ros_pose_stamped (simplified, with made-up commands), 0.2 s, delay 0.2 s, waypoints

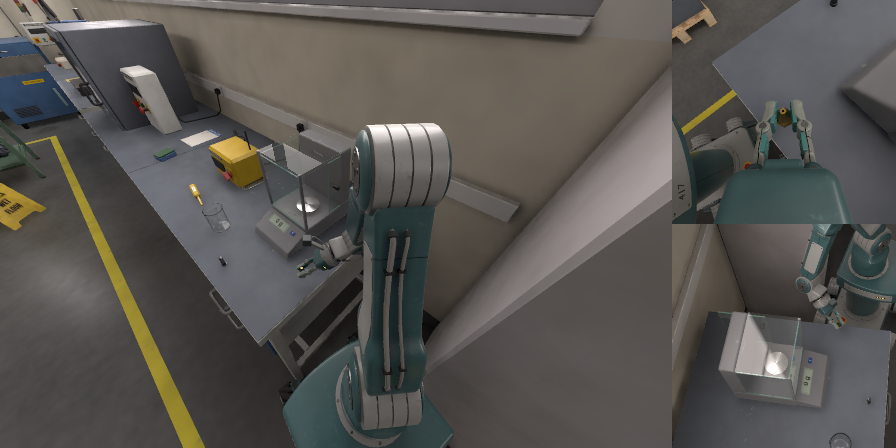R 367 -11 82, 35 74 -58, 90 -43 0, 14. Camera 8 109 664, 57 -39 -72, -56 -83 0
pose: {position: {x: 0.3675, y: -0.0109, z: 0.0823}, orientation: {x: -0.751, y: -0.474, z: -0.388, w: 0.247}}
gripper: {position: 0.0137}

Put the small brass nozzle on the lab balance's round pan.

pose: {position: {x: 0.3806, y: -0.0299, z: 0.1079}, orientation: {x: -0.781, y: -0.420, z: -0.407, w: 0.221}}
gripper: {position: 0.0000}
